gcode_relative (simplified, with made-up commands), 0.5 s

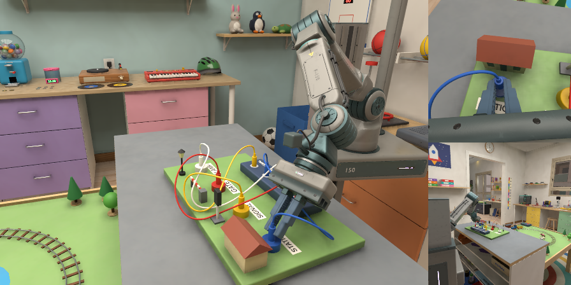R 604 -451 837, 39 -56 -73, -82 -57 0, 11. Base. Camera 1052 -601 1187, -93 8 -37, 8 100 0

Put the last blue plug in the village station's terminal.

G91 G1 X-0.4 Y0.3 Z2.1 A0.1 B0.2 C0.0 S25.5
